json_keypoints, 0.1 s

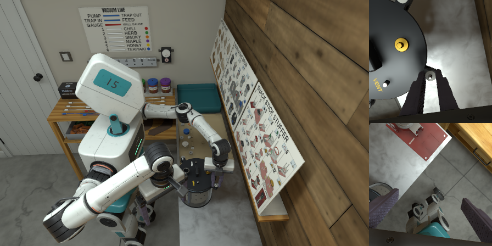R 359 -338 1295, 0 0 -100, -72 -70 0, 128. L 535 -50 1048, 0 0 -100, 100 2 0, 21. Base. Camera 481 -702 1997, -11 75 -66, 99 15 -1
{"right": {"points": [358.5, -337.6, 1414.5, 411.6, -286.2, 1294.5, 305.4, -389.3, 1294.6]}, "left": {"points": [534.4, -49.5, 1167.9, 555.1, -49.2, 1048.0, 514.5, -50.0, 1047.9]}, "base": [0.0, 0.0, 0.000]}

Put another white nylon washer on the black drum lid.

{"right": {"points": [359.1, -337.5, 1414.5, 412.2, -286.1, 1294.5, 306.0, -389.2, 1294.6]}, "left": {"points": [534.3, -49.8, 1165.9, 560.1, -49.1, 1046.1, 509.5, -50.1, 1045.8]}, "base": [0.1, 0.0, 0.000]}
